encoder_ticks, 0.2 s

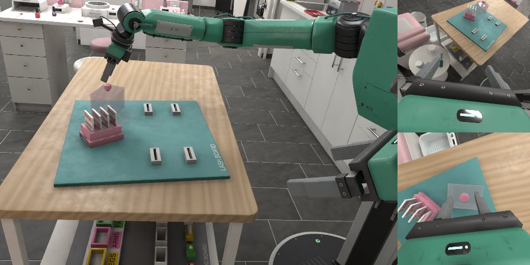R joints 70 56 -57 61 -119 79 30, 737 -629 148, 33 -19 -92, -49 -87 0, 50. L joints 59 39 -27 93 -83 86 -30, 657 199 313, 20 -78 -59, -96 -28 5, 110. Torso joints 640. Camera 1009 442 573, -45 -74 -50, -88 47 10
2850,2687,1400,2747,693,2950,2391,50,2718,2495,1736,3111,1103,3028,1704,110,640

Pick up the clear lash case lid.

2843,2688,1400,2746,692,2943,2394,50,2718,2495,1736,3112,1103,3028,1704,110,640
